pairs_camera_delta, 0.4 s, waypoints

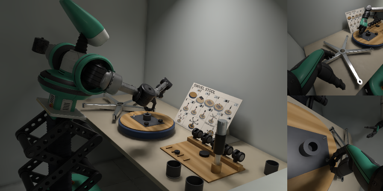R 37 85 1985, 1 83 56, -98 -10 17, 20, tips 14 28 124, 25 64 126, 6 62 125, -10 43 56, -22 42 51. L -392 -141 2225, 8 98 -19, -96 2 -27, 96, tips 15 12 123, 21 -106 124, 4 -106 125, -12 -107 122, -28 -104 102. Base. Camera 761, 5 -96 -29

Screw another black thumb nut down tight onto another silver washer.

R: position x=-12 y=+8 z=+2 rotation rx=-0.3 ry=-0.1 rz=+0.1 grip=-14 thumb thumb_x=+2 thumb_y=+12 thumb_z=-3 index index_x=-2 index_y=-10 index_z=-3 middle middle_x=+0 middle_y=-3 middle_z=-1 ring ring_x=+0 ring_y=+0 ring_z=+0 little little_x=+1 little_y=-1 little_z=+1 | L: position x=+0 y=-1 z=-1 rotation rx=+0.2 ry=+0.0 rz=+0.3 | base forward=+0 left=+0 turn_left=+0.0
